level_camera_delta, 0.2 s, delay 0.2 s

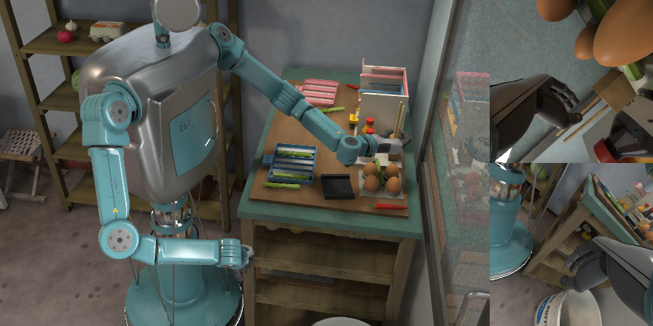R -38 1153 1014, 0 100 0, 42 0 91, 19, tips 15 30 124, 24 64 125, 6 64 126. L 469 908 1380, 44 3 90, -89 -8 44, 17, tips 15 -31 124, 24 -63 125, 6 -64 125. Base. Camera 1836, -2 59 81, 100 3 0

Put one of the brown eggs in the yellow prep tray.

R500500500500500500501t500500500i500500500m500500500 L498460491468477512531t500518500i500481500m500483500
